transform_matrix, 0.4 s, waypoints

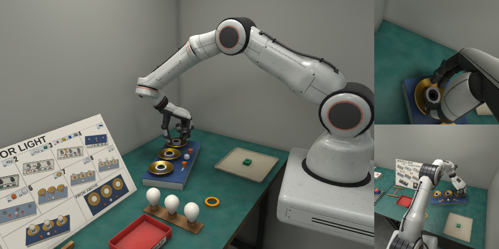R 673 -241 68, 1 -1 -100, -54 -84 0, 46, tips 22 32 177, 34 100 178, 9 100 178, -14 57 92, -30 55 84. Base. Camera 151 775 594, 39 -84 -37, -91 -41 -1
matrix: 0.842 -0.539 0.007 0.673 -0.539 -0.842 -0.007 -0.241 0.010 0.002 -1.000 0.068; gripper: 0.046; thumb: 0.022 0.032 0.177; index: 0.034 0.100 0.178; middle: 0.009 0.100 0.178; ring: -0.014 0.057 0.092; little: -0.030 0.055 0.084
base: 0.000 0.000 0.000

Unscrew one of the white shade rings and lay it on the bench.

matrix: 0.421 -0.907 -0.004 0.673 -0.907 -0.421 -0.001 -0.240 -0.001 0.004 -1.000 0.067; gripper: 0.033; thumb: 0.022 0.039 0.177; index: 0.034 0.093 0.178; middle: 0.009 0.092 0.178; ring: -0.014 0.057 0.093; little: -0.030 0.056 0.084
